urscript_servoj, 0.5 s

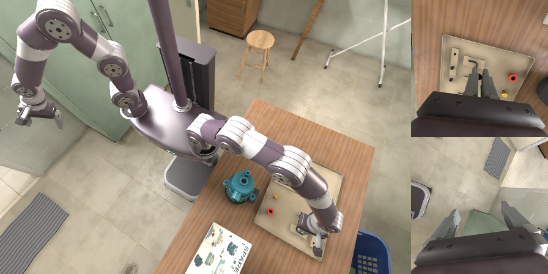R joints 43 -9 20 122 0 21 99, 323 -430 354, 32 -29 -90, 54 -73 42, 94. L joints 84 50 24 63 8 37 92, 136 700 126, 10 9 -99, 5 -99 -9, 12. Torso joints 749. Base. Camera 325 367 1004, -37 -24 -89, -49 87 -3
servoj([0.7458, -0.1491, 0.3531, 2.1325, 0.0060, 0.3626, 1.7317]) # right
rq_move(0) # right
servoj([1.4612, 0.8707, 0.4246, 1.1043, 0.1475, 0.6437, 1.6142]) # left
rq_move(222) # left
set_torso([0.749])
set_base([0.000, 0.000, 0.0000])

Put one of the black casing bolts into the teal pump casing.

servoj([0.7464, -0.1485, 0.3530, 2.1319, 0.0084, 0.3632, 1.7291]) # right
servoj([1.4394, 0.7402, 0.4578, 1.2295, 0.0685, 0.7641, 1.0811]) # left
rq_move(255) # left
